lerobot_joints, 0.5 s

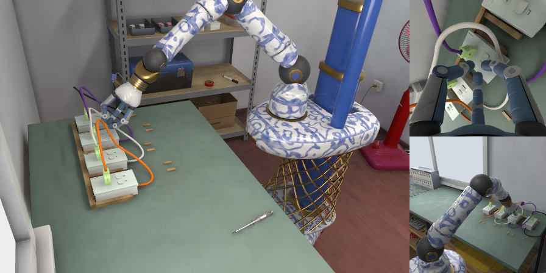R joints 30 41 34 93 -56 17 -143, 722 -60 86, 64 0 -77, -77 0 -64, 14, tips 0 -15 147, 13 8 147, -13 8 147. Torso joints 430. Base. Camera 862 966 686, -36 -76 -54, -92 40 5
{"j1.pos": 30.3, "j2.pos": 41.5, "j3.pos": 33.6, "j4.pos": 92.6, "j5.pos": -55.7, "j6.pos": 16.7, "j7.pos": -142.6, "grip.pos": 10, "thumb_x.pos": 0.0, "thumb_y.pos": -15.0, "thumb_z.pos": 146.7, "index_x.pos": 13.1, "index_y.pos": 7.7, "index_z.pos": 146.7, "middle_x.pos": -12.9, "middle_y.pos": 7.6, "middle_z.pos": 146.9, "t1.pos": 429.7, "forward.pos": 0.0, "left.pos": 0.0, "turn_left.pos": 0.0}

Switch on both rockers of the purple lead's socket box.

{"j1.pos": 26.6, "j2.pos": 45.8, "j3.pos": 29.4, "j4.pos": 89.3, "j5.pos": -58.1, "j6.pos": 14.5, "j7.pos": -140.2, "grip.pos": 10, "thumb_x.pos": 0.0, "thumb_y.pos": -14.9, "thumb_z.pos": 146.7, "index_x.pos": 12.7, "index_y.pos": 7.6, "index_z.pos": 146.3, "middle_x.pos": -12.7, "middle_y.pos": 7.4, "middle_z.pos": 146.8, "t1.pos": 429.7, "forward.pos": 0.2, "left.pos": 0.0, "turn_left.pos": 0.0}
